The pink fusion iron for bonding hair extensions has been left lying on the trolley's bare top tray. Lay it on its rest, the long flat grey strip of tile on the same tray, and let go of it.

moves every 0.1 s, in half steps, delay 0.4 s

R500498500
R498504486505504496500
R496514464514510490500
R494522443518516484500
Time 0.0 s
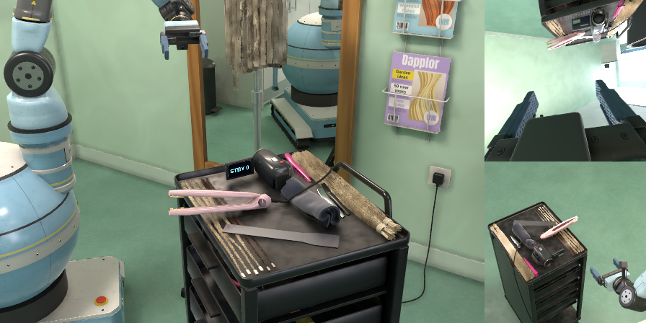C524 R463593626519534408598503521094e379490665

R494526433524518481500
R493528429526520480500
R493526431526520480500
R497528432526520480500
R496526433528520480500
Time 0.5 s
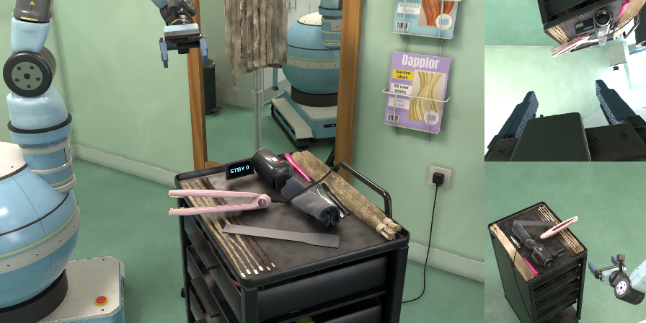C524 R463597618514542410599494513094e379490663

R497526432526520480500
R497524432526520480500
R500524434526520480500
R498520434526520480500
R502520433526520480500
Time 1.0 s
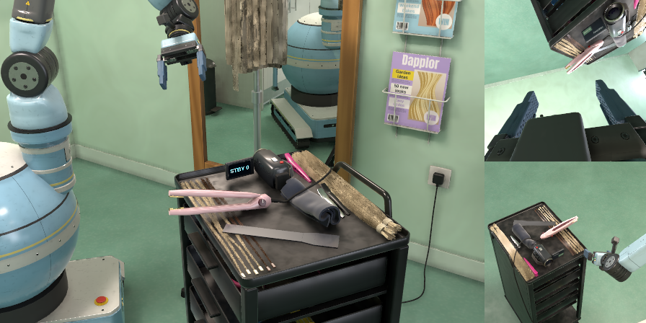C524 R462605599508561421596475490094e380490657

R503518429528520480500
R502518427528520480500
R502516427526520480500
R502512427526520480500
R502512425526520480500
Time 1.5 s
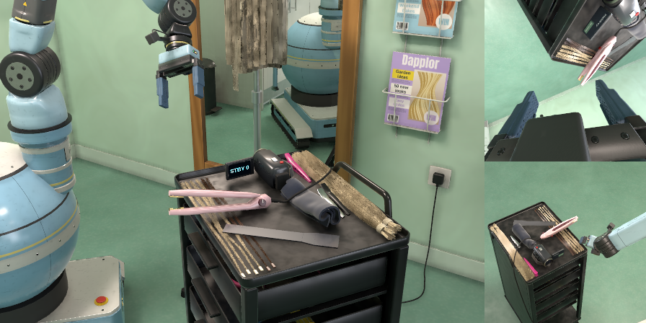C524 R462612581506577436587464465094e383491650

R500510421526520480500
R502506418526518480500
R499502415525520478500
R498500413525520478500
R496500412526520480500
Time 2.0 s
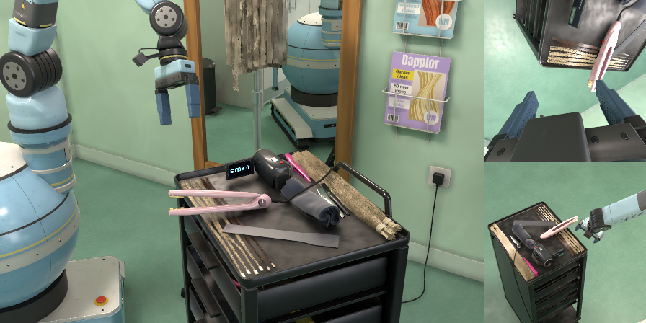C524 R464616561510589456571462441094e386493638

R493498408526520480500
R490498407525520478500
R486498406526518480500
R485498417522516483500
R487498431517514485500
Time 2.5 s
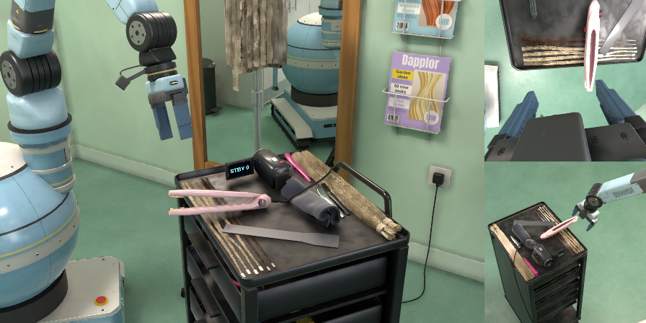C524 R464617538520595475551468421094e385498618

R492496457511510488500
R495498481
hold
hold
hold
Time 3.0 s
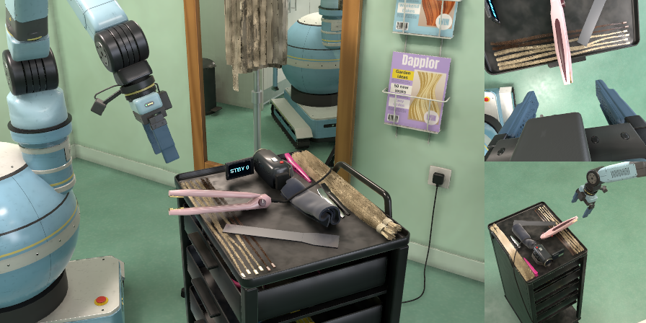C524 R461617516532594490534478408094e380506597

hold
hold
R498496501
hold
R500496500
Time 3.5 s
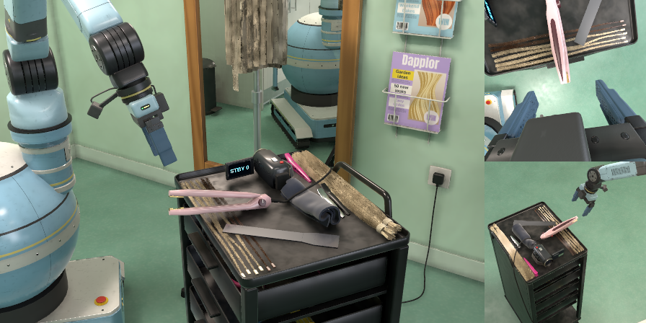C524 R461617515533594490533479408094e379507595

hold
hold
R513506503500500500460
R533518505
R553530510498498499500
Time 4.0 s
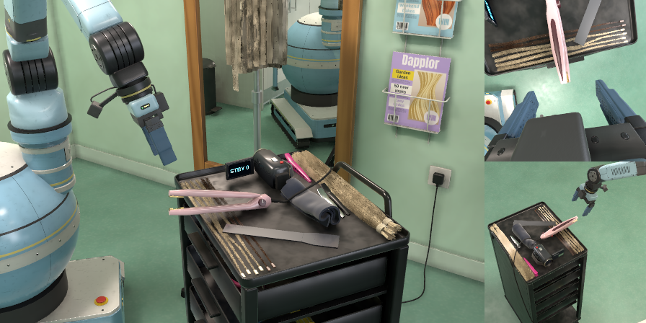C524 R461617515533594490533479408094e379507595

R563536509
R572546511498496499500
R576556510497496497500
R570564511
R560568508
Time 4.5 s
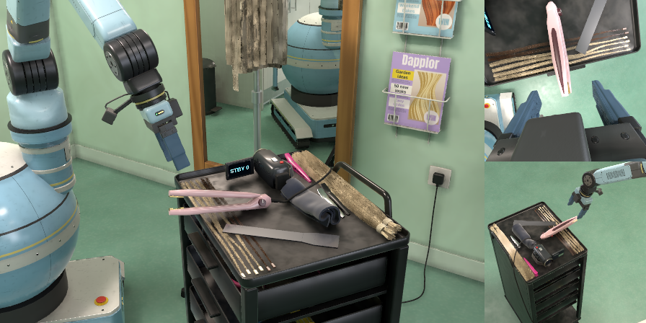C524 R469622517534594490534478408079e384509594

R547564503
R532556501499500498500
R516542499
R510530499
R506522500
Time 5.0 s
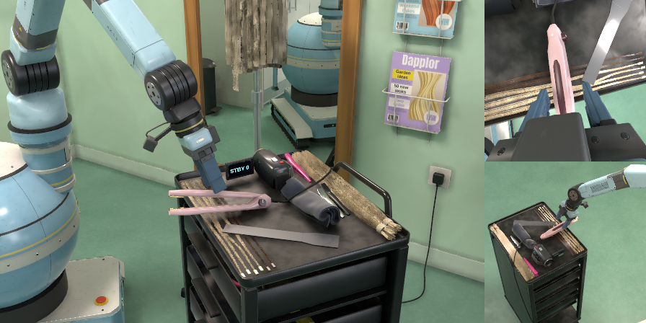C524 R487639520535593490535477409054e397520588

R504518501
R502508499
hold
hold
R498498501500500500460
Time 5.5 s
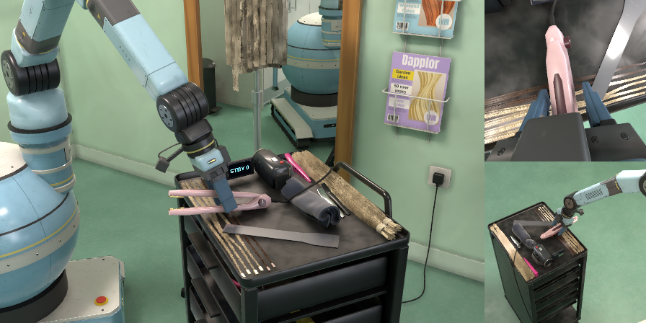C524 R491649520536593489535476409054e403527584

R498498501500500500460
R500498500500500500460
R500498500500500500460
R500498500500500500465
hold
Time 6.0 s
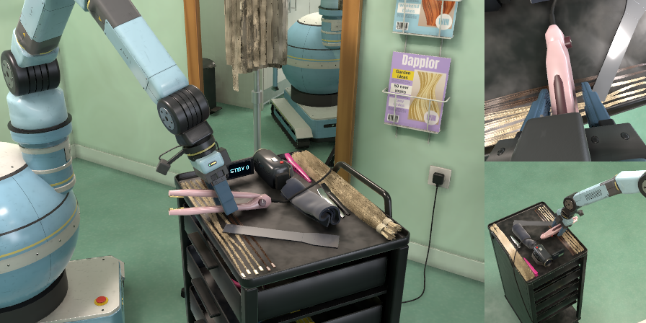C524 R491650520536593489535476409047e403527583

hold
hold
R499478498
R501454496
R505430488502508499500
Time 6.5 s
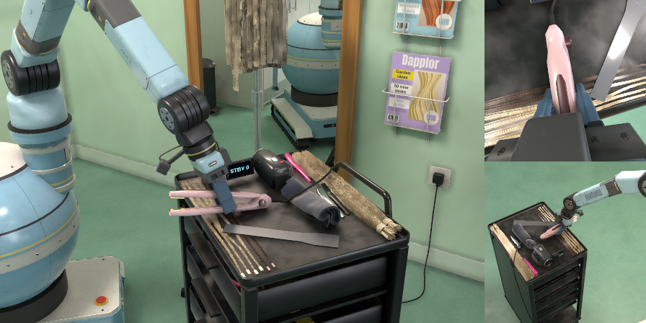C524 R491650520536593489535476409034e403527583

R513418480506516498500
R520414467509524495500
R529420454511530495500
R535432447511532495500
R539444441511534495500
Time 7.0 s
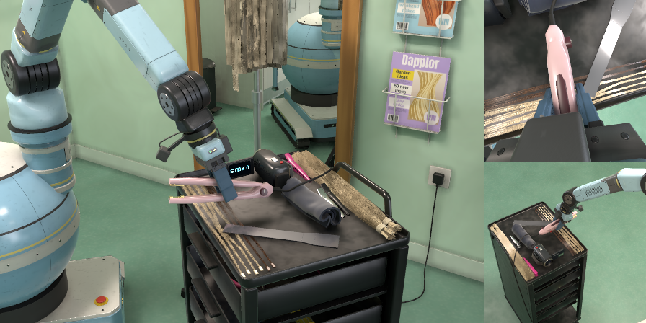C524 R493640518535593489531477408034e402525586

R542456434512534492500
R545464431510534493500
R546474427510532493500
R547480431509528495500
R539488439507520496500
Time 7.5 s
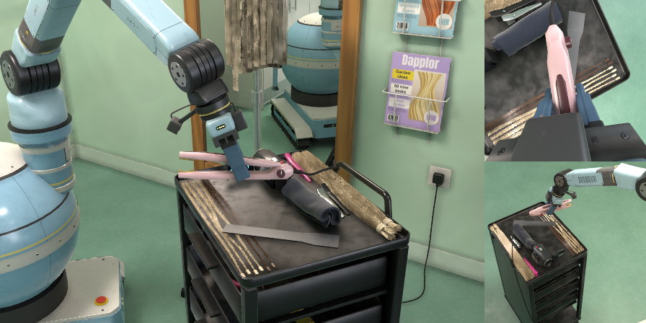C524 R502622505536593489504487401034e407527587

R531492456503514497500
R516494475
hold
hold
R498496499499502498500
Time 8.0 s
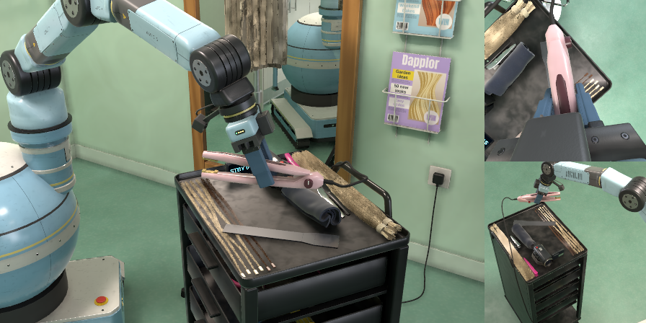C524 R513617488536593489481496402034e418547577

hold
hold
R509504516
R519518532501502498500
R526542540503502497500
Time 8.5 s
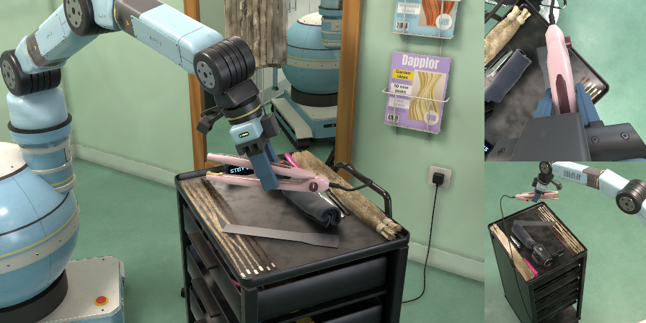C524 R515618486536592488479496402034e420552575

R523568537506502498500
R520588534508502498500
R513594525506500498500
R506582513504500499500
R502568508
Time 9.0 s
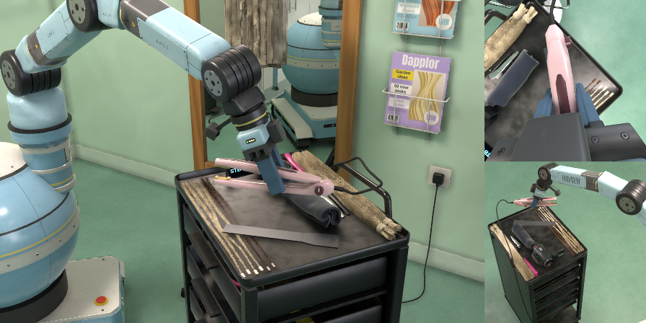C524 R519625493538592489478498403034e421550578

R499544502
R500528500
R500516500
R500510500
R498504501
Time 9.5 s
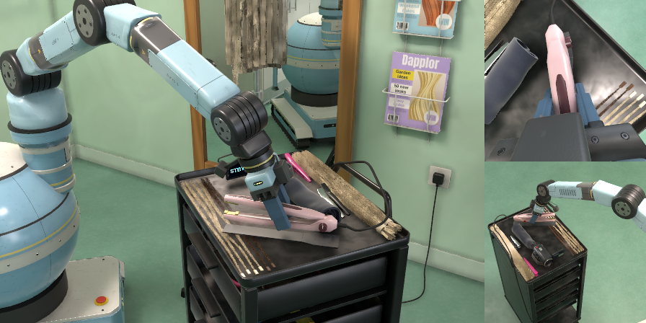C524 R522647497538592493477502403034e424557576

R498498501
hold
hold
R500498500500500500515
hold
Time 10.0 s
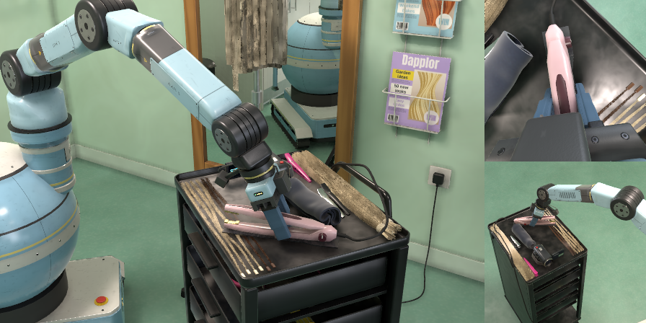C524 R522651497538592493477502403034e425560575

hold
hold
hold
hold
hold
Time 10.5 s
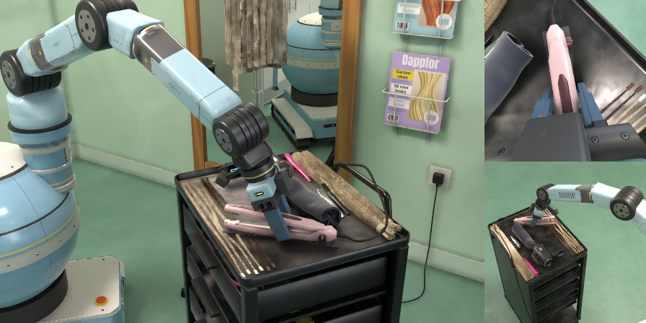C524 R522651498538592493477502403045e425560575

hold
hold
hold
R492474500
R484450502
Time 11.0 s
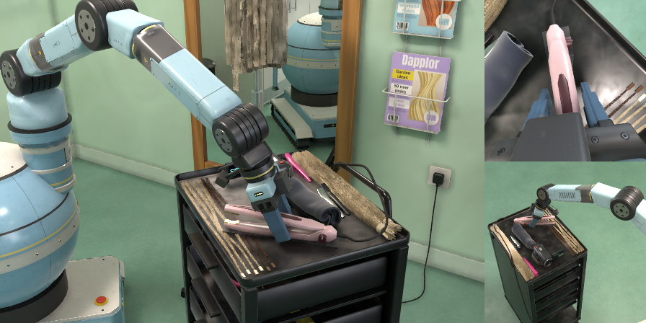C524 R522651498538592493477502403049e425560575

R474428505
R465422508500500500540
R451412510498500501540
R439414513495498504540
R433422515493498504540
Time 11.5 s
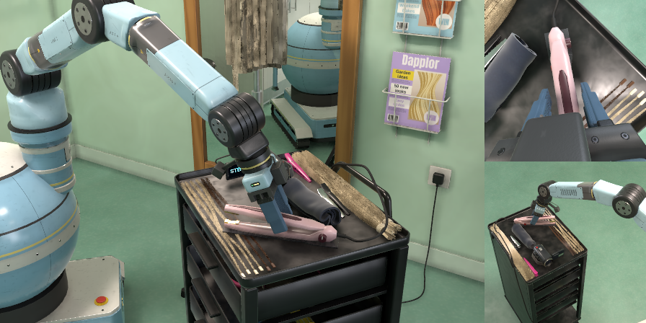C524 R520644498538592493477502403049e424556576

R432434515493500504534
R439448513495500504500
R453462511497498503500
R472478504
R490490501498500501500
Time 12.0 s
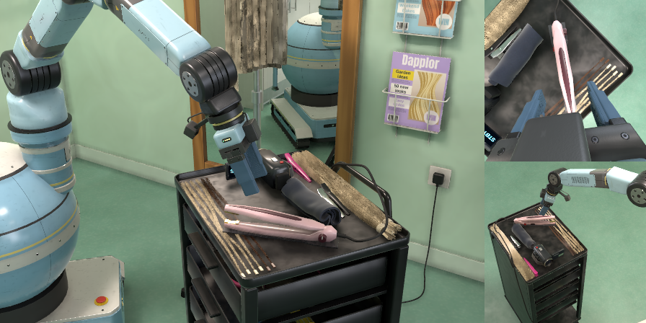C524 R505624501537592489478497403073e413536583

hold
hold
hold
hold
hold
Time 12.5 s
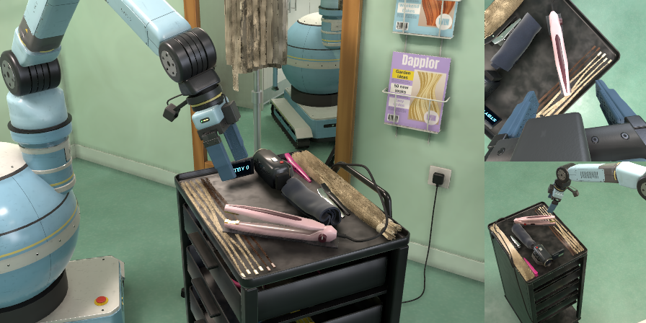C524 R497617503535593487478494403094e406525588

hold
hold
hold
hold
hold
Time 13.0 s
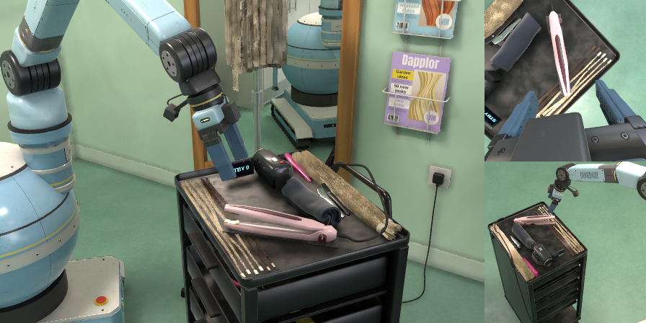C524 R497617502535593487478494403094e406525588

hold
hold
hold
hold
hold
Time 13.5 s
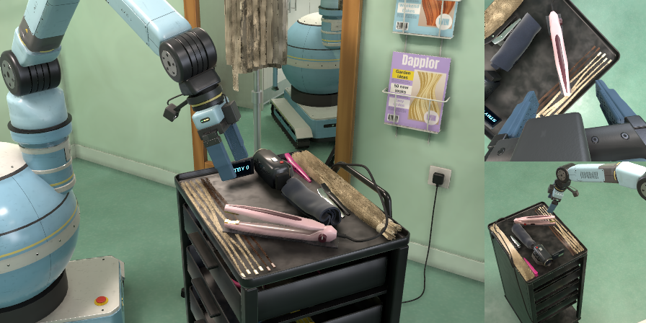C524 R497617502535593487478494403094e406525588

hold
hold
hold
hold
hold
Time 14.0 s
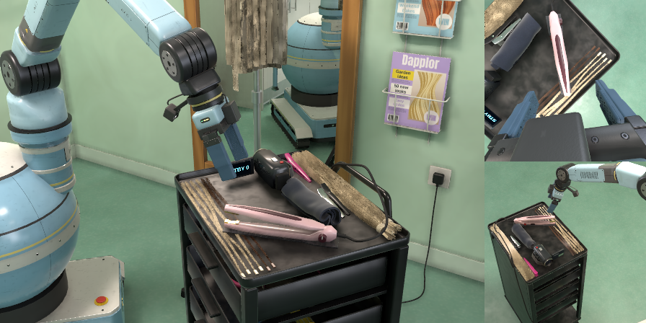C524 R497617502535593487478494403094e406525588

done
